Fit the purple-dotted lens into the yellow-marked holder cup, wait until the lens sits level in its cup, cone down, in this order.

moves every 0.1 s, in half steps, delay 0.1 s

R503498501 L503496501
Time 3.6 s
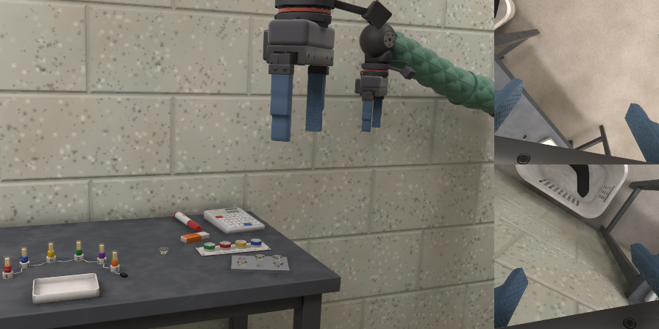C510 R579537585500600500459500409110e689518638 L518522411500600500460500409110e612475326

L498500508
L486506519
L468514536
L452522554
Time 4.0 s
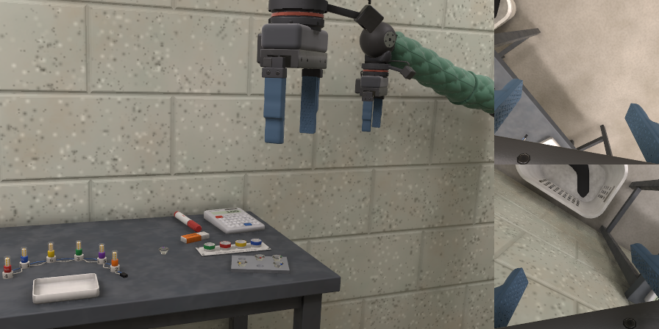C510 R579537584500600500459500409110e688518638 L515523414500600500460500408110e611477329

L441530567
L440532568
L441530570
L441530570
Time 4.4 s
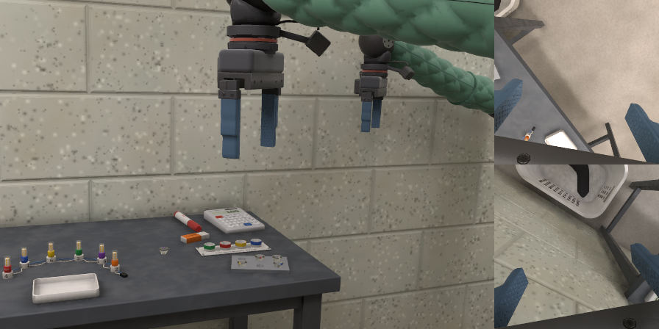C510 R579538585500600500460500409110e688518638 L502531428501600500460501408110e600490345

L444532568
R504496500 L444534568
L442536569
L442536569
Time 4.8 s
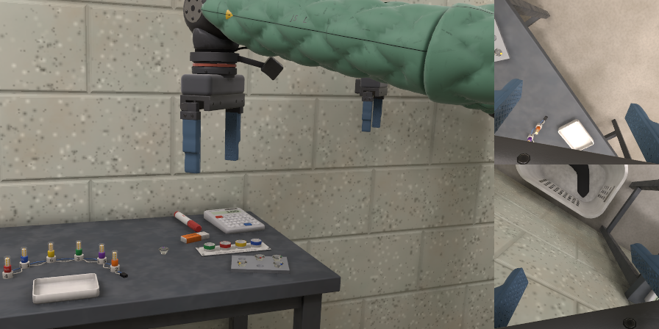C510 R579537585500600500459500409110e688518638 L488539443501600500460501408110e589498364

L445538570
L445538570
L448540570
L451542571
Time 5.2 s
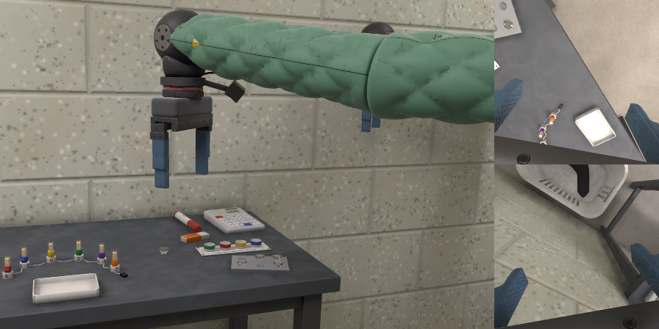C510 R579538585500600500459500409110e688518638 L475548459501600500460501408110e581501383

L451546573
L456548568
L460552568
L466554567
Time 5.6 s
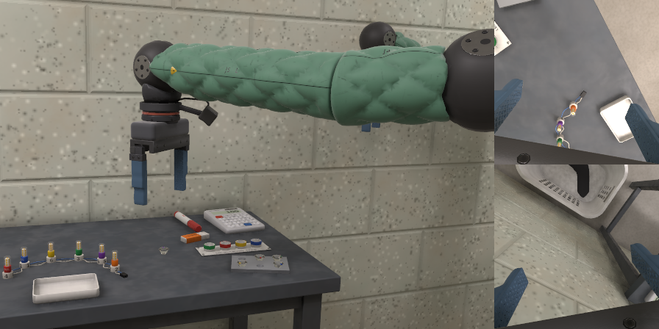C510 R579538585500600500459500409110e688518638 L465560474501600500460501408110e574502405

L476556564
L489554554
L498544538
L506530522
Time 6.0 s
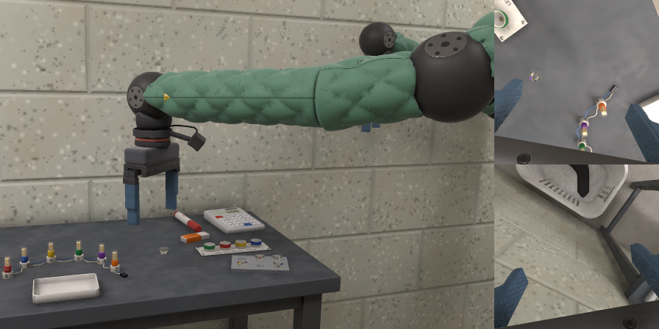C510 R579538585500600500460500409110e688518638 L460573488501600500460500409110e571501425

L506514510
L505504502
hold
hold
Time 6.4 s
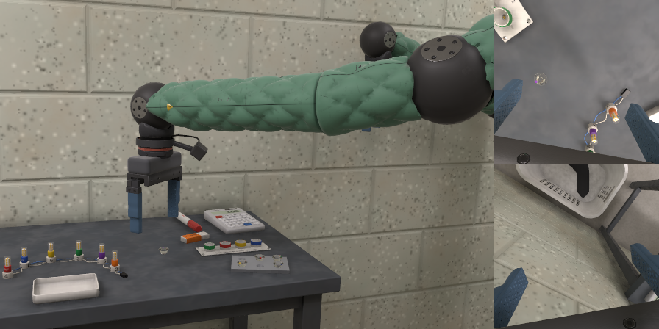C510 R579537585500600500459500409110e688518638 L460576490500600500460500409110e571502429

L502496503500500500460
L504504516500500500460
L509514532501500502460
L510528547501500502460
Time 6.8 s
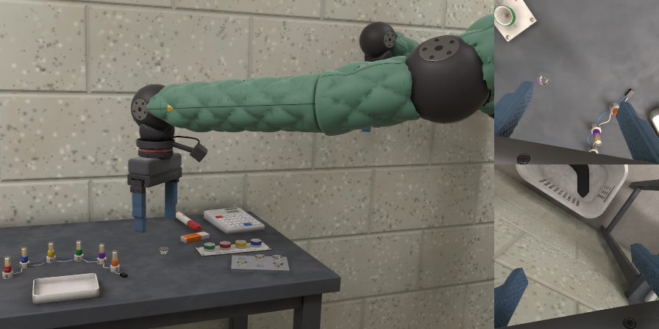C510 R579537585500600500459500409110e688518638 L460578492500600500460500409078e571502431

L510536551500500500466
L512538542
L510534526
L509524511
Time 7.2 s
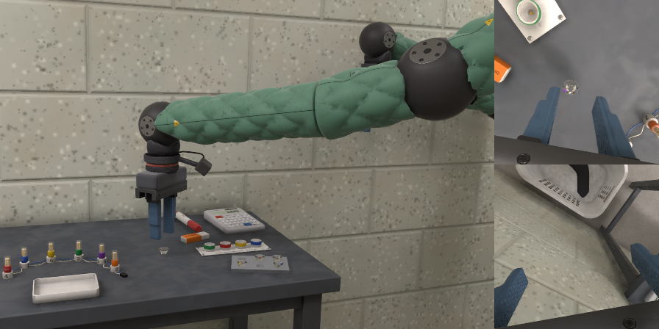C510 R579538585500600500460500409110e688518638 L462587502501600500460500409036e572502442

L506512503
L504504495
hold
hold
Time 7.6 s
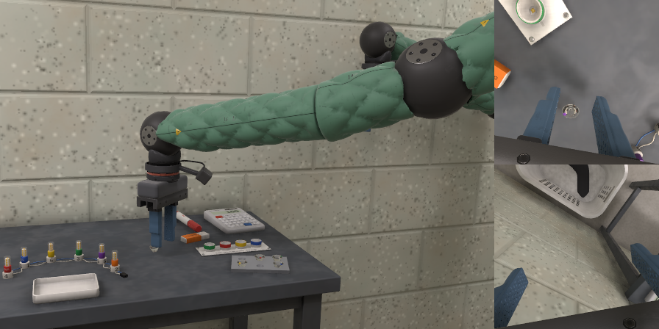C510 R579537585500600500459500409110e688518638 L462590503500600500459500409036e572502447

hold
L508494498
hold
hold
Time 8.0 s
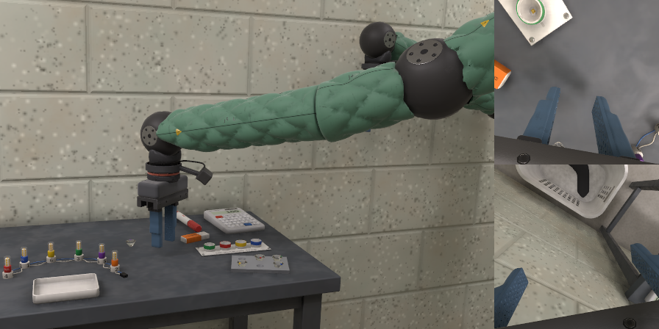C510 R579538585500600500459500409110e688518638 L462590503500600500459500409036e573502447

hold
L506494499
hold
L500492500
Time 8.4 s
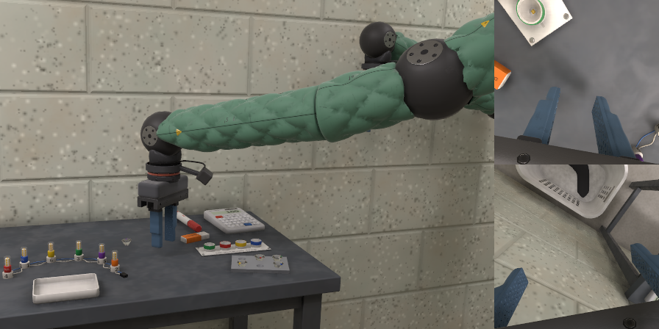C510 R579537585500600500459500409110e688518638 L462590503500600500459500409036e573502447

L491488505
L493484508
L504486503
hold
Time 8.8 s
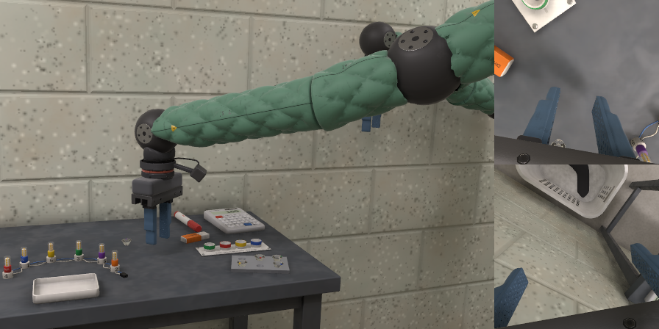C510 R579538585500600500460500409110e688518638 L459589505500600500459500409036e571497454

hold
L513492495500500500500
hold
hold
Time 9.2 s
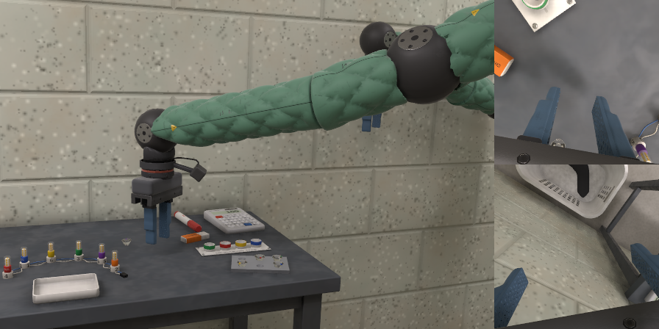C510 R579537585500600500459500409110e688518638 L459589505501600500459500409036e571497454

L501486502504498507500
L491480508506500515500
L482474512507500517500
L471470518509500516500
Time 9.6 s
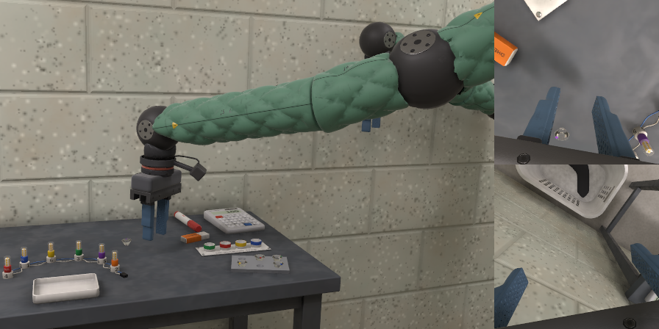C510 R579538585500600500459500409110e688518638 L456587506494600502459499409036e571499451

L468470520507500517500
R503498501 L475480516507500517500
L482484512508500518500
R502496499 L493488504507498517500
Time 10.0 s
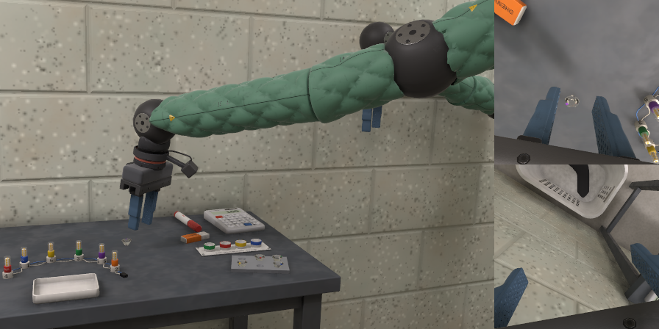C510 R579538585500600500460500409110e688518638 L448583511482598508459500409036e570495456

L503492496506500510500e497490515
hold
L504492495
hold
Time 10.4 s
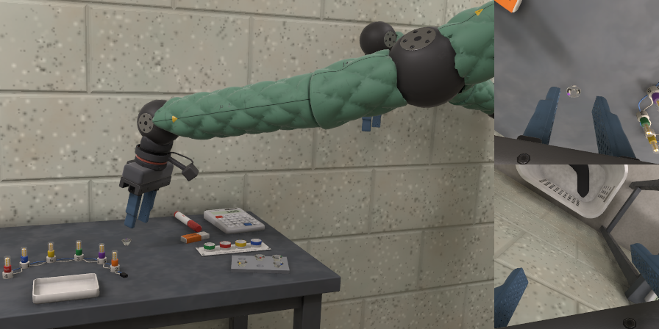C510 R579537585500600500459500409110e688518638 L446583512476596511460500409036e571498449

R503498501 L509494500
R503502501
R502508499e491510496 L507492496e496486541
R503514498e490518494 Le494496535
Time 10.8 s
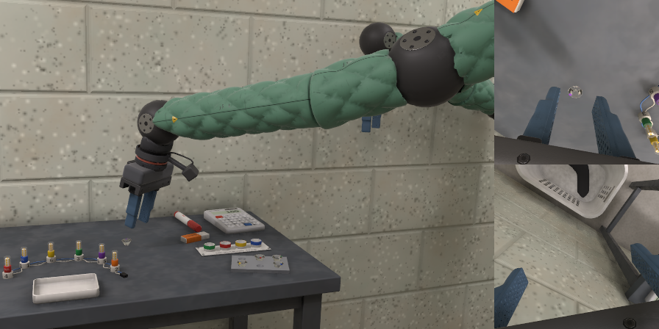C510 R579538585500600500459500409110e688518638 L446583512476597511459500409036e571498450

R503518498e490524494 Le494502533
R502524499e490528494 Le493504532
R502530499e490534494 Le492510527
R502532499e490536494 L503494498e492512527
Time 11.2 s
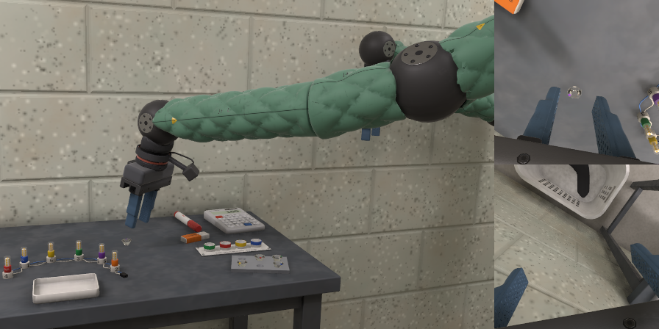C510 R579544585500600500459500409110e689523638 L447583512476597511460500409036e570503446

R502536499e490538494 L503494501e491512528
R502538499e491540496 Le490514526
R502538499e491540496 Le491518525
R502534499e490538494 L503496498e491516525
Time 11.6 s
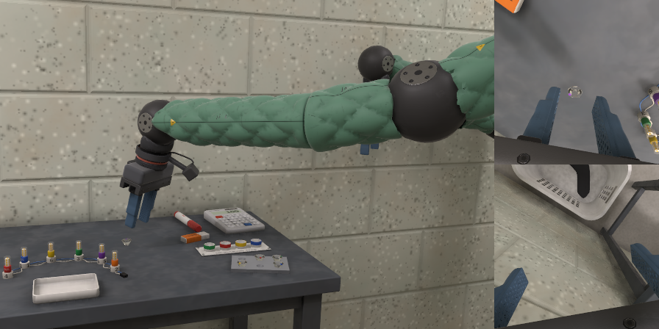C510 R579553585500600500459500409110e689531638 L446583512476596511460500409036e569510442

R502532499e490538494 Le492516527
R502526499e491532496 Le493512529
R502522499e491526496 Le492506530
R502518499e491522496 L503496498e493500532
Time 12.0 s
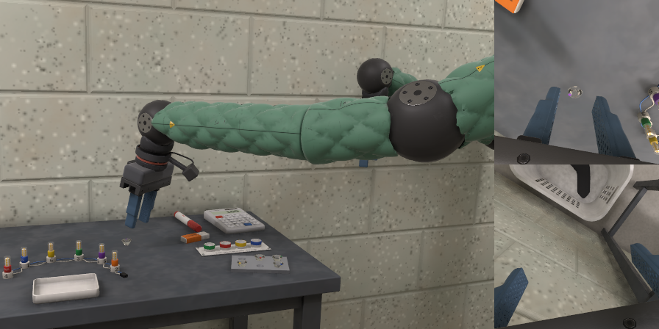C510 R579560585500600500459500409110e688539638 L446583512476596511459500409036e568517439

R502512499e493514495 Le494496535
Re493508495 L503496501
hold
hold
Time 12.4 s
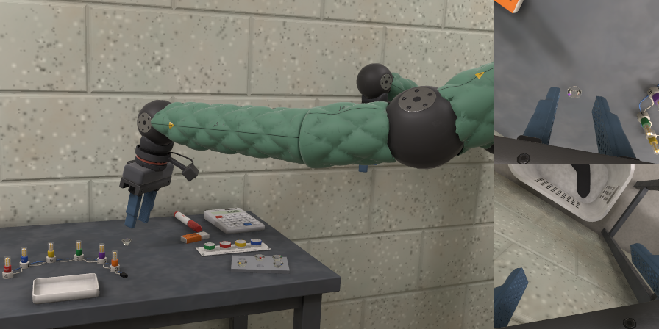C510 R579562585500600500459500409110e688543638 L446583512476597511460500409036e568519438

L497504502500500504500
L489512504501500506500
L487520505501500506500
R503498501 L485522506502500508500
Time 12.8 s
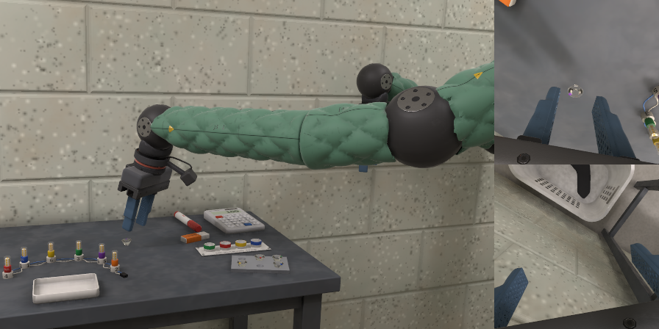C510 R579562585500600500459500409110e688543638 L444585513473596511460500409036e568519440

L491520505504500507500
L497510502504500507500
hold
hold
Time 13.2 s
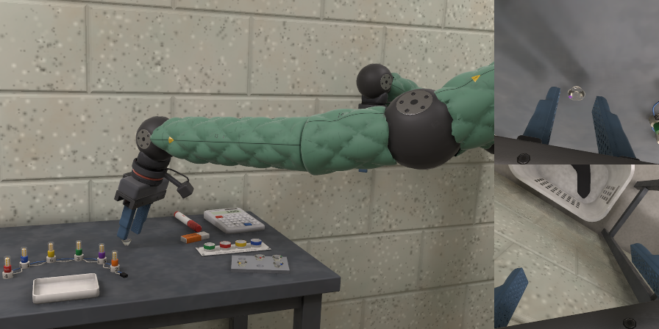C510 R579562585500600500459500409110e688543638 L442590514469594513459500409036e568520442

hold
R502498499
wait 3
L506492499
hold
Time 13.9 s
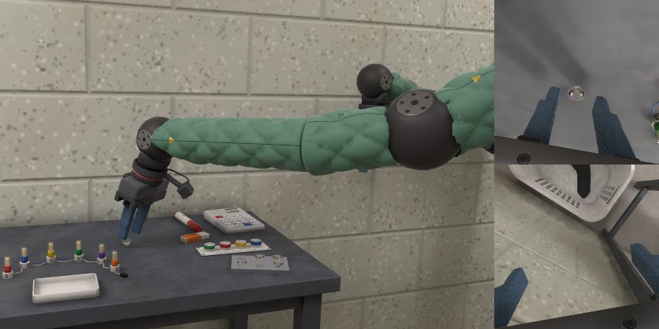C510 R579562585500600500459500409110e688543638 L442590514469594513459500409036e568520442

hold
L503496498
hold
L502500499
L500508500
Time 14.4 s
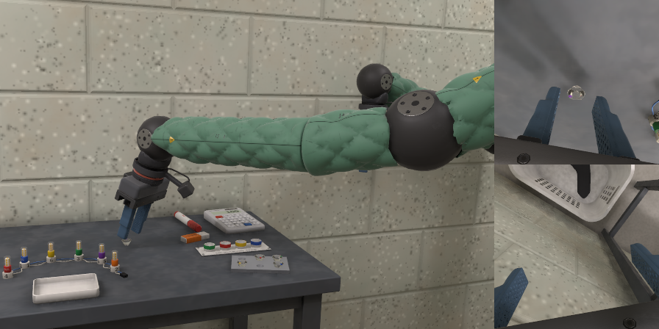C510 R579562585500600500459500409110e688543638 L442589514469594513459500409036e568521441

L500512500
L500512500
L502506499
hold
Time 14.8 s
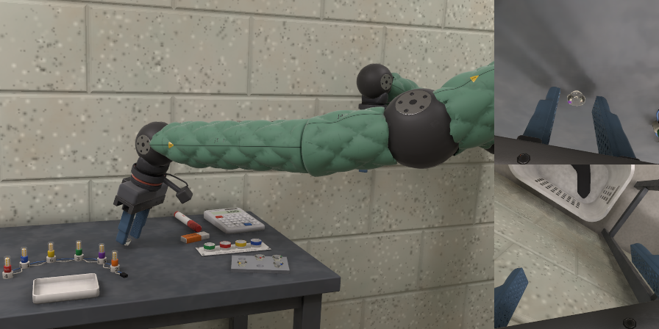C510 R579562585500600500459500409110e688543638 L441593514469594513459500409036e569520445

hold
L503494498500498500491
hold
L504496500
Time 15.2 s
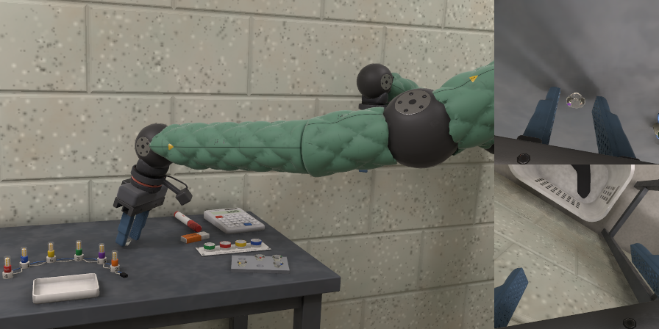C510 R579562585500600500459500409110e688543638 L441593514469594513460499408036e569520445

hold
L505494497501500502489
L505494497
hold
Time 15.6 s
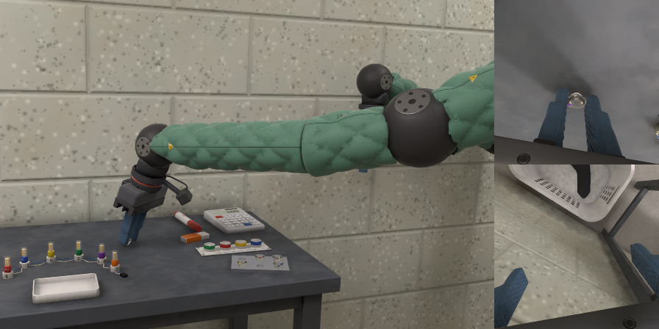C510 R579562585500600500459500409110e688543638 L441593514468594513460499408019e569520445

hold
L504490500500500500496
L507482501
L518472499
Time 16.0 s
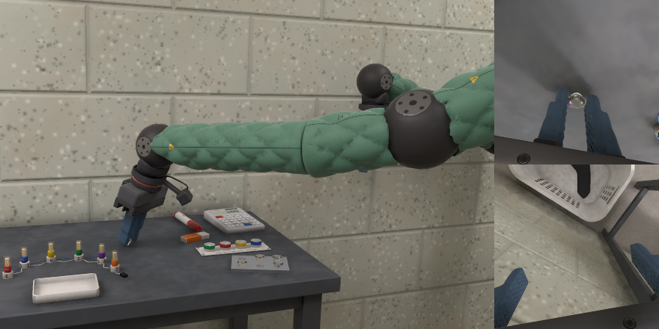C510 R579562585500600500459500409110e688543638 L441593514468594513460499408019e569521445

L540464498
L564464499
L587468500e516532438
L598476500
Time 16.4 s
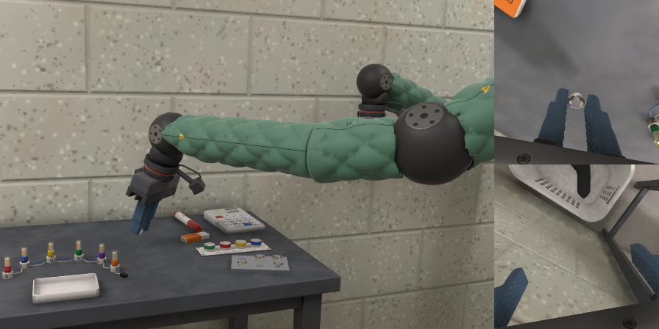C510 R579562585500600500459500409110e688543638 L449586514468594513460499408019e571526433

L606484500
L609490503
L611494502
L605500503
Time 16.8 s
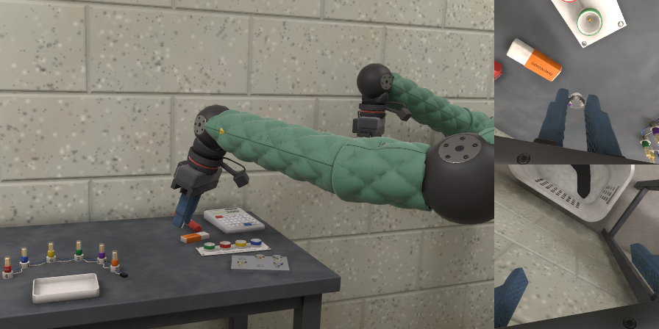C510 R579562585500600500459500409110e688543638 L472583515467594513460499408019e577534415

L597506501e522524469
L588510501
L570512502
L551516501
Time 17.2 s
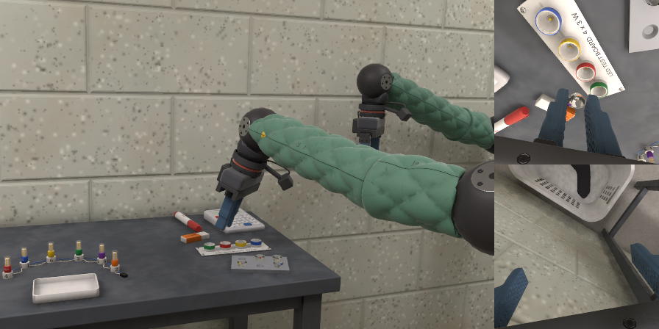C510 R579562585500600500459500409110e688543638 L493584515467594513460499408019e583540403

L530514500
L516510500
hold
hold
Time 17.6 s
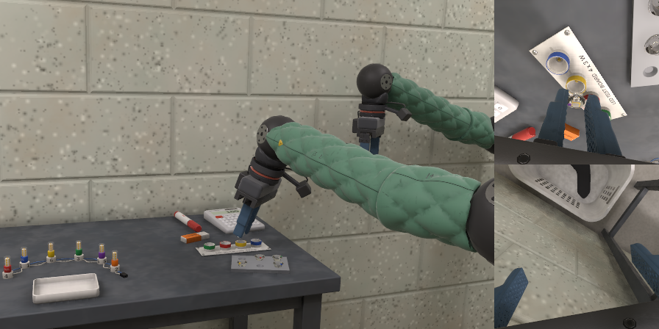C510 R579562585500600500459500409110e688543638 L500587515468594513460500408019e586543401

hold
L502498499
L503502501
L503506501
L501506502
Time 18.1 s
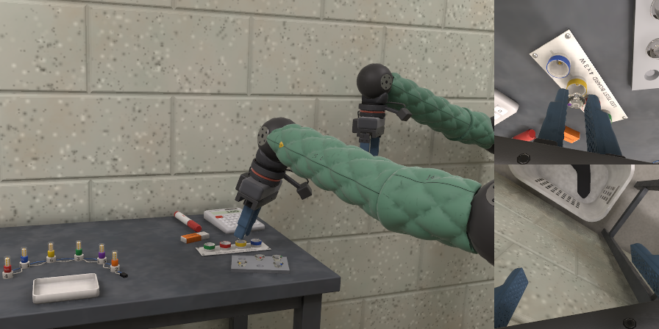C510 R579562585500600500459500409110e688543638 L500588515468594513460500408019e586543401

L500506500
L502506499
L502506499
L503506501
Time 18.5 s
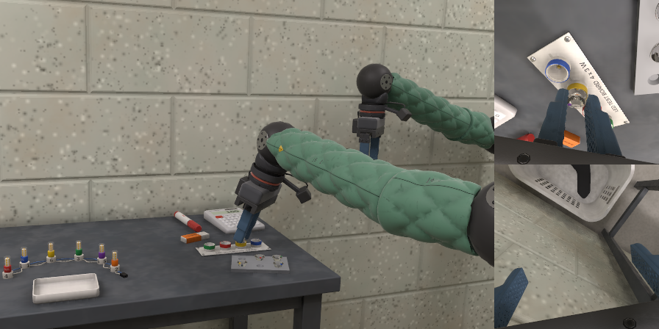C510 R579562585500600500459500409110e688543638 L500590515468594513460500408019e586544401

L503504501
L503504498
L502496499
hold
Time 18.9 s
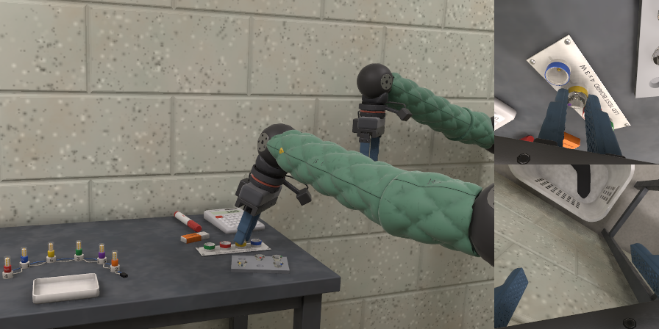C510 R579562585500600500459500409110e688543638 L500591515468594513460500408019e587545402

hold
hold
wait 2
L503496498500500500514
L504496500500500500509
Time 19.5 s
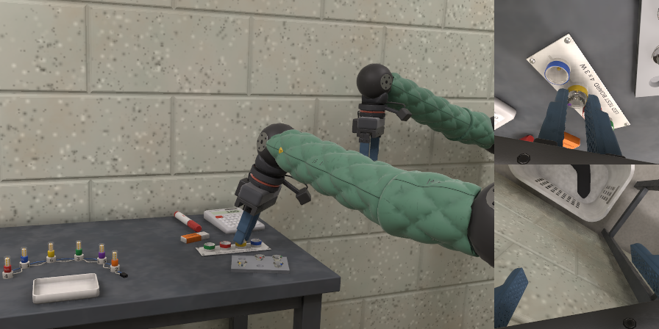C510 R579562585500600500459500409110e688543638 L500591515468594513460500408019e587544402

hold
hold
hold
L502498499
